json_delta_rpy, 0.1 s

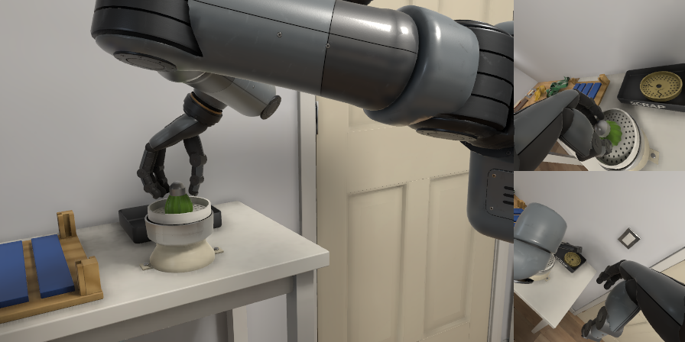R 429 87 313, -1 0 -100, 100 0 -1, 75, tips 16 1 124, 28 92 125, 6 92 124, -13 40 66. L 555 308 136, 0 -2 -100, -73 -69 1, 37, tips 17 -20 124, 26 -74 125, 6 -74 124, -15 -74 121. Base. Camera -193 646 344, 81 -54 -22, -57 -82 -4

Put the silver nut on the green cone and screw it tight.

{"left": {"position": {"x": 0.1, "y": -1.0, "z": -0.1}, "rotation": {"roll": 0.2, "pitch": -0.1, "yaw": 12.3}}}
